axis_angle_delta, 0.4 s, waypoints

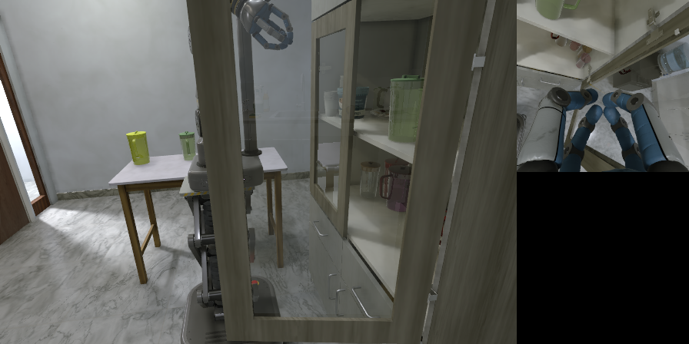R 346 221 726, 35 69 -63, 88 -48 -4, 14, tips 0 -17 122, 9 0 122, 0 10 121, -10 0 121. Camera 1089 66 661, -94 9 -34, 11 99 -5

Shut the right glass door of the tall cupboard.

position: 4.1 -9.3 -0.5; rotation: -0.46 -0.26 -0.85 2.1; gripper: 1.1; thumb: 0.0 0.3 0.0; index: 0.1 0.0 0.0; middle: 0.0 0.0 0.0; ring: -0.1 0.0 0.0
